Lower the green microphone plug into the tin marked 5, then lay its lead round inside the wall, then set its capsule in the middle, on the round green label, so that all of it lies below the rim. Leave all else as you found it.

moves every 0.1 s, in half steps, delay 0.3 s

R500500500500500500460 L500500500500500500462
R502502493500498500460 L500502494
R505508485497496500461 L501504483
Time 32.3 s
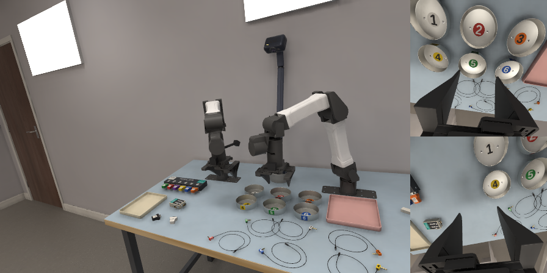C514 R511606490501600501587500451075 L561614471501600501585500448075

R511518461493490501500 L502508460499500501500
R518532433487484501500 L506516431498500504500
R526548400482474500500 L509526399498502504500
R533560372477466501500 L511538373497508505500
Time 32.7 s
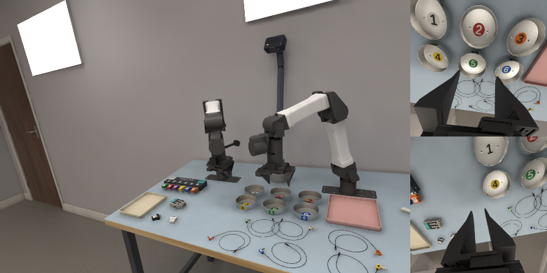C514 R511606489501600501587499451025 L562614470501600501586500448075

R536570353474460501500 L510550360496516504500
R537578345474456501500 L508558355494526502500
R535582352480452504500 L503558356494538502500
R532586367488450505500 L499556360493550504500
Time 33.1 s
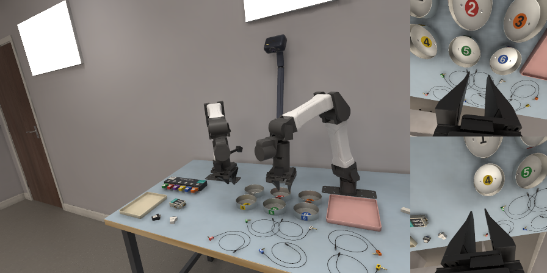C514 R515613477501600496592497462025 L564617455499600500587501451037

R525582395495450507500 L498554374491558502500
R520574429504454507500 L501554395493564501500
R511558461509462508500 L504552419493566498500
R504540483512470508500 L502548439495566497500
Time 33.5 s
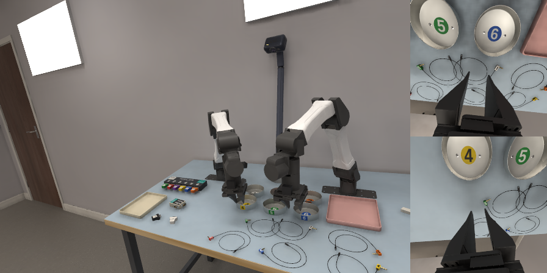C514 R520624457502599489598496481025 L565625436499600500579501439037

R499524499 L501542453496562496500
L498536462497554497500
L496530469497544497500
L496522477497534500500
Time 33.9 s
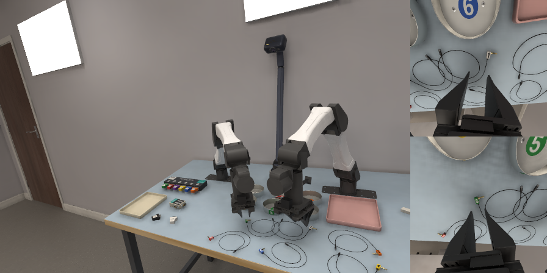C514 R522631451502600491600498496025 L566631428500600499559499420037

L494516481497524500500
hold
hold
hold
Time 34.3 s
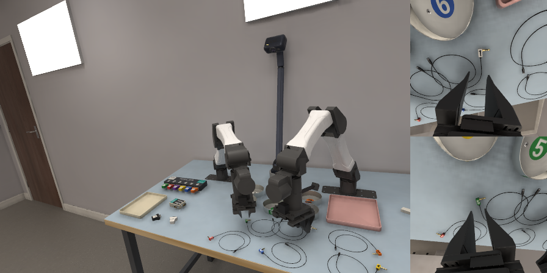C514 R521631452501600493600499498025 L566634426501600499545498411037

R500510500503496503500 L494510490
R503512503501492504500 L477512483501504501500
R505516503500488506500 L459512478503502503500
R507520502500486506500 L457516479504502504500
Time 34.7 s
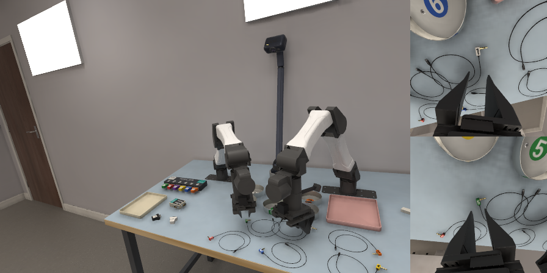C514 R521631452501600493600499498025 L566634425500600498542498409037

R507526502500486506500 L470518487
R503526497 L490522501
R498530494498492504500 L502526506
R496534496 L502528506
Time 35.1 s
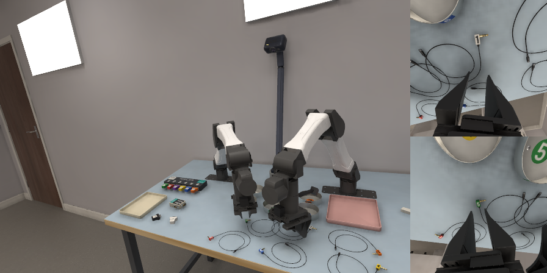C514 R522633452500600494600500502025 L560635422498600498542499409037

R496536498 L504534504
R497534500 L502534506
R499530501 L501532504
R499522499
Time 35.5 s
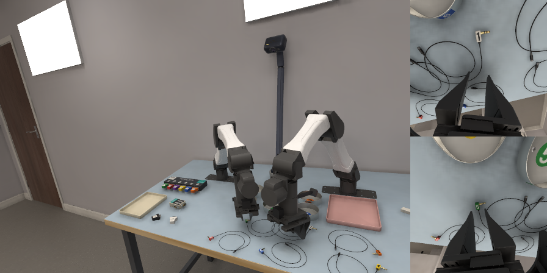C514 R522636452500600493600501504025 L561636422498600498542499409037

hold
L501524504506502498500
hold
hold
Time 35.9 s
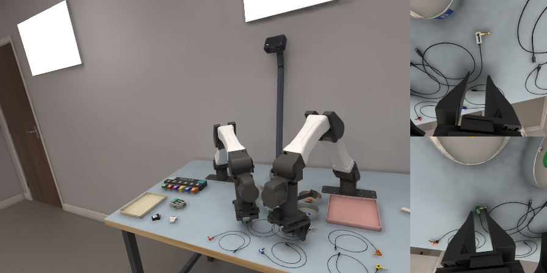C514 R522638453500600494600501504025 L560638422497600498542499409037

L508510509501502501500
L511498512497502505500
hold
L509498510
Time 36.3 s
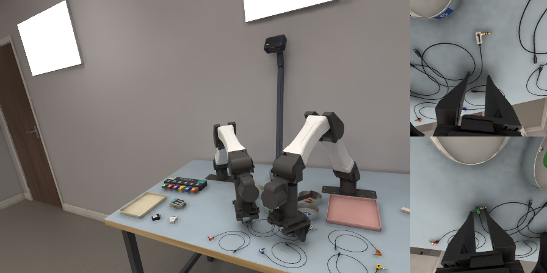C514 R522638453500600494600501504025 L561638422498600499542500409037

hold
hold
L507512507503500497500
R499510496 L508524509
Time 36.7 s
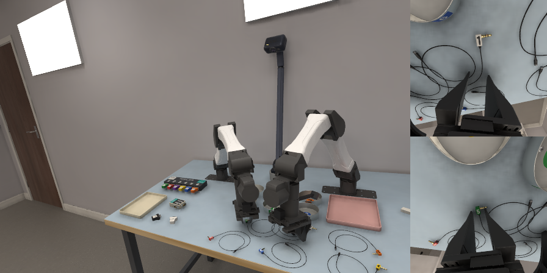C514 R522638453500600494600501504025 L561639423495600497541499409037

L508526509504500496500
R499510496500496503482 L508528509504500496469
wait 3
L514526495499500493497
hold
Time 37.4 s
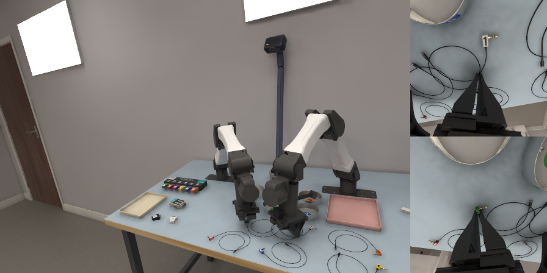C514 R522638453499600494600501504007 L560639425494600499541502409003

L514526495499500493506
hold
hold
R500500500500500500500 L500500500500500500500
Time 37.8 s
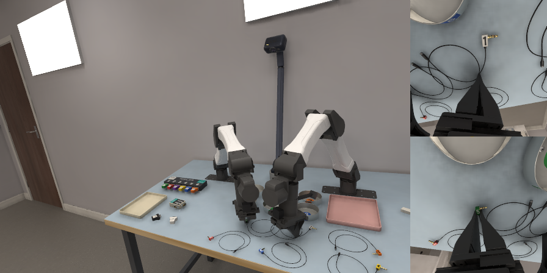C514 R522638453499600494600501504007 L560639424494600499541502409000

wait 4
L501514499
L501526499
L501528499
hold
hold
R500490497497494500500
R500476494494488500500
R501448492487476501500
R498414486480462502500
R499372477470448502500
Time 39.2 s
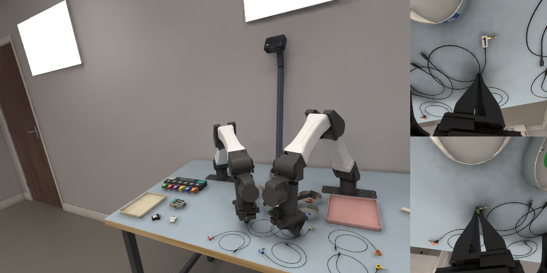C514 R522638453500600494600501504007 L560639425494600499541502409002

R500338470460436503500
R502318466454428506500
R503314468450424510500
R503320473451422514500
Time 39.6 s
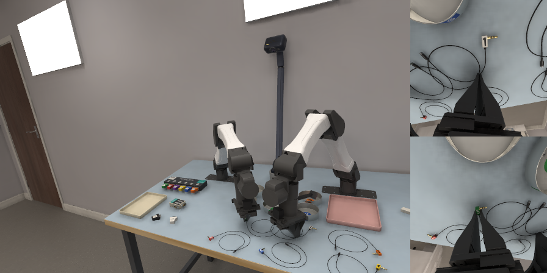C514 R521632451500599489598502518007 L560639425494600499541502409002

R503328479452422518500
R503330482450422522500
R502328485447424525500
R505326488443426529500
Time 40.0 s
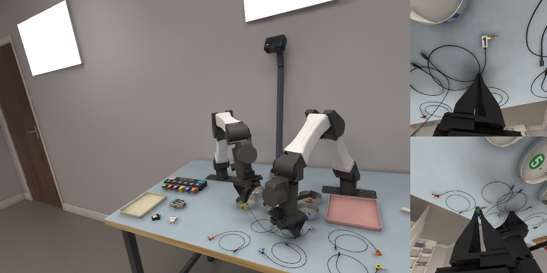C514 R522608446504594467588512545007 L560639425494600499541502409002

R509324486439428530500
R512326484434432531500
R514336485433434535500
R512346489432440538500
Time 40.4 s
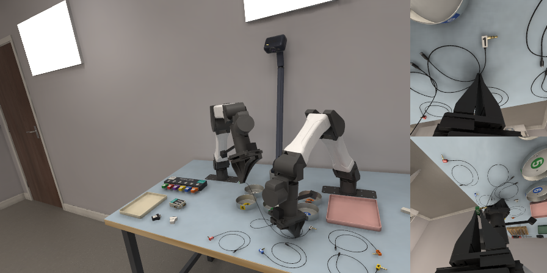C514 R522587445508586449568533566007 L560639425494600499541502409002

R510352491432444541500
R509348492428448542500
R507340493424452543500
R506334500419458545500
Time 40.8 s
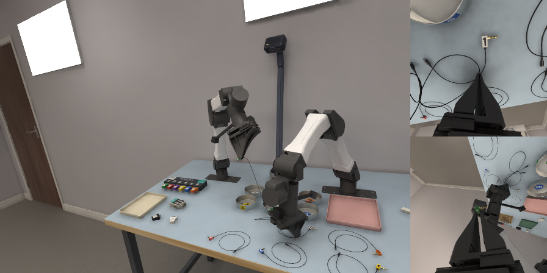C514 R522565445514570430542560568007 L560639425494600499541502409002

R508328506416462544500
R509320513414468544500
R507316520412474543500
R503314527411482541500
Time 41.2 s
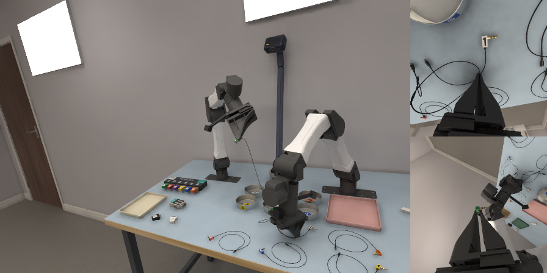C514 R522547446518549415516584552007 L560639425494600499541502409002

R498314537411488538500
R493316546414494536500
R488320553416498532500
R485336556425502526500
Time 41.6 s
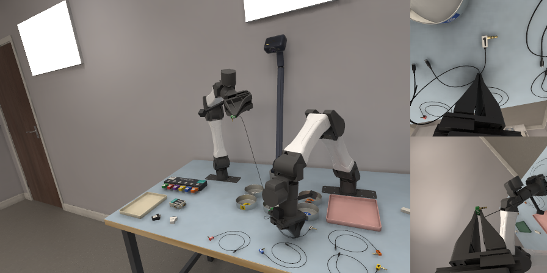C514 R521527449521521404495598520007 L560639425494600499541502409002

R484358554433504521500
R487388546448504517500
R488416535460504512500
R490444525
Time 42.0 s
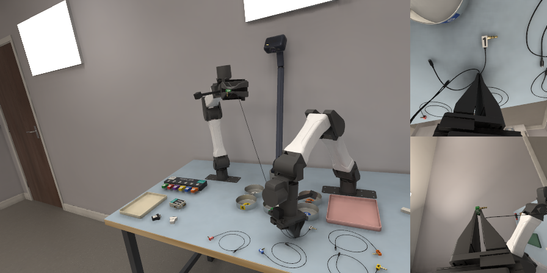C514 R519506455521491403482597487007 L560639425494600499541502409002

R493466517481502506500
hold
hold
hold
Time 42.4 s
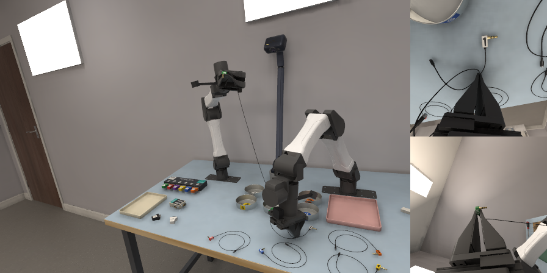C514 R518495459520475405477593471007 L560639425494600499541502409002

hold
hold
hold
hold
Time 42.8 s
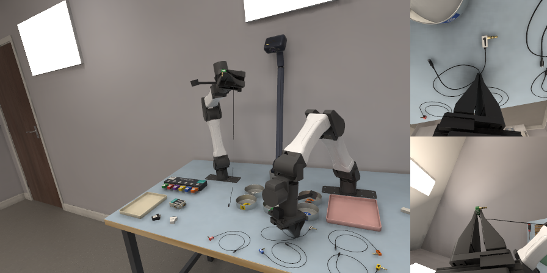C514 R518494459519474405476592470007 L560639425494600499541502409002

hold
hold
hold
hold
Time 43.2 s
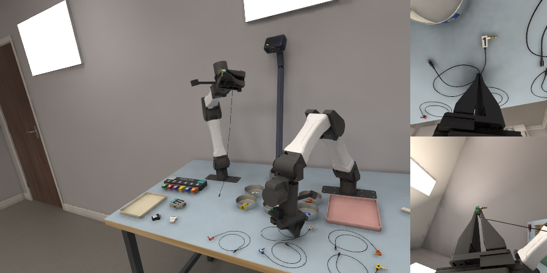C514 R518494459519474406476592469007 L560639425494600499541502409002

hold
hold
hold
hold
